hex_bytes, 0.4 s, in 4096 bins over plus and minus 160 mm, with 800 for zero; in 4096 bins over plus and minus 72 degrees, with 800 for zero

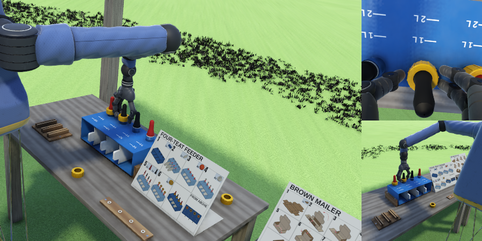R -175 906 1872, 0 100 0, -74 0 68, 65, tips 0 -44 177, 15 44 178, -15 43 178. Base. Camera 1093, 6 43 90, 99 -14 0

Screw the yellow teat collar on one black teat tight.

7E881B8018027F6358919800800800800800800800800800800800800
